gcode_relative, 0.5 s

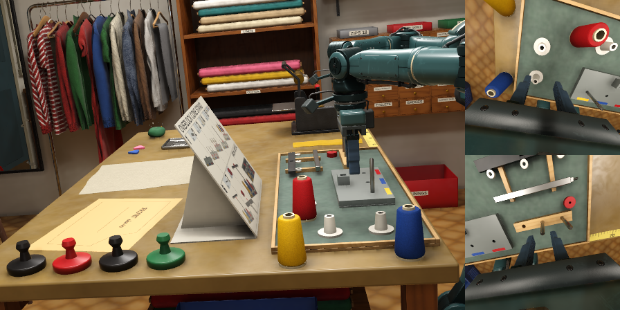R 402 -309 135, -1 0 -100, 1 -100 0, 32. L 434 231 152, 0 0 -100, 0 -100 0, 46. Base. Camera 539 1387 476, 12 -96 -24, -99 -10 -10

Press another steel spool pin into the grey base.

T1 G91 G1 X0.3 Y-1.0 Z-55.9
